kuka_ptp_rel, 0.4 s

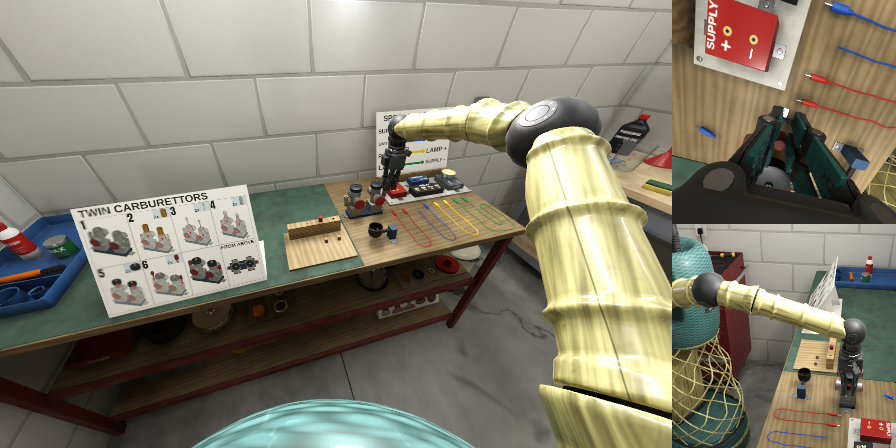R joints 115 15 39 56 137 72 93, 985 -173 122, 1 2 -100, -94 -33 -2, 14. Torso joints 595. Camera 132 5 592, 78 4 -63, 6 -100 0

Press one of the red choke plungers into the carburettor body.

PTP_REL {A1 0.65, A2 0.34, A3 0.33, A4 0.48, A5 0.18, A6 0.02, A7 0.08}
GRIP(7.3)
